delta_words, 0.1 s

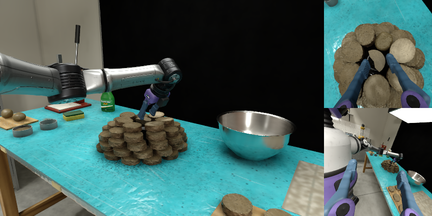R 49 -40 -18, -52 7 85, 85 -1 52, 100. L -56 259 828, -38 82 43, 70 -4 71, 43. Camera 385, 0 28 96, 100 -1 0

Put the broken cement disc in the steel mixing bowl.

R right 0 L down 13 tipaway 0
